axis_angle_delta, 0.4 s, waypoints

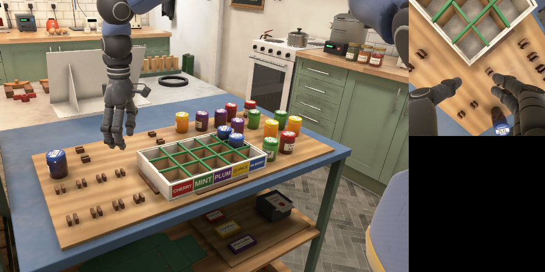R 617 -659 120, 0 0 -100, 23 97 0, 63, tips 0 -43 176, 15 42 178, -15 42 178. Base. Camera 424 172 525, -5 -90 -43, -100 3 5

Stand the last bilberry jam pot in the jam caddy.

position: 15.6 4.0 0.0; rotation: 0.25 -0.97 -0.08 0.5; gripper: 6.4; thumb: 0.0 -0.1 0.0; index: 0.0 0.1 0.0; middle: 0.0 0.0 0.0
base: 0.0 0.0 0.0
